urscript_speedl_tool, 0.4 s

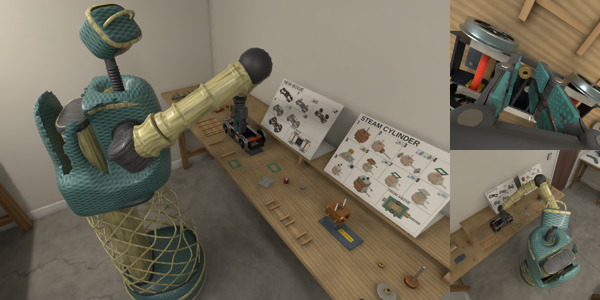R 61 760 1219, 1 100 -1, -65 1 76, 24. Base. Camera 883, -2 60 80, 100 4 0

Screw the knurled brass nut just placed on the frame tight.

speedl(in_tool([0.001, 0.000, 0.002, 0.00, 0.00, -2.01]), a=5)
rq_move(201)
set_base([0.000, 0.000, 0.000])
